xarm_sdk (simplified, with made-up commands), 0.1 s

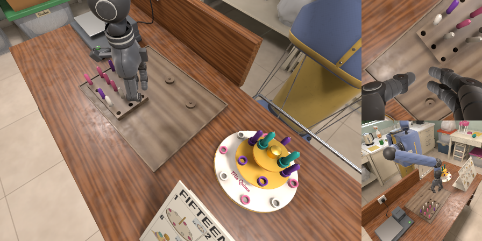R 823 -201 154, 0 0 -100, -51 -86 1, 23, tips 0 -24 177, 15 22 178, -15 22 178. Camera 898 178 594, -26 -43 -86, -85 52 0
arm.set_servo_cartesian([822.8, -200.6, 154.0, 179.7, 0.1, -30.5])
arm.set_gripper_position(129)
arm.move_thumb(0.0, -23.6, 176.7)
arm.move_index(15.2, 22.2, 178.2)
arm.move_middle(-15.2, 21.7, 178.0)

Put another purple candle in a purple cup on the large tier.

arm.set_servo_cartesian([849.7, -235.8, 145.3, 180.1, -0.3, -40.0])
arm.set_gripper_position(130)
arm.move_thumb(0.0, -23.7, 176.6)
arm.move_index(15.2, 22.5, 178.6)
arm.move_middle(-15.2, 21.2, 177.3)
